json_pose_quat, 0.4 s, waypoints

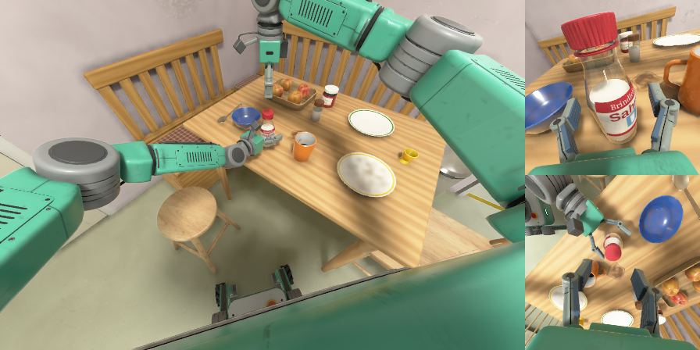R 644 -169 235, 0 0 -100, 97 -25 0, 62. L 650 -177 59, 64 -75 -18, -76 -65 1, 98. Base. Head -14 53. Camera 117 -19 515, 58 -14 -80, -24 -97 0
{"right": {"position": [0.644, -0.169, 0.235], "rotation": [0.002, -0.792, -0.611, 0.000], "gripper": 0.062}, "left": {"position": [0.650, -0.177, 0.059], "rotation": [0.270, 0.699, -0.319, 0.580], "gripper": 0.098}, "base": [0.000, 0.000, 0.000], "head": [-0.243, 0.927]}

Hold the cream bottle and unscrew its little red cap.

{"right": {"position": [0.644, -0.171, 0.171], "rotation": [-0.001, -0.792, -0.611, -0.001]}, "left": {"position": [0.651, -0.176, 0.059], "gripper": 0.058}, "head": [-0.244, 0.925]}
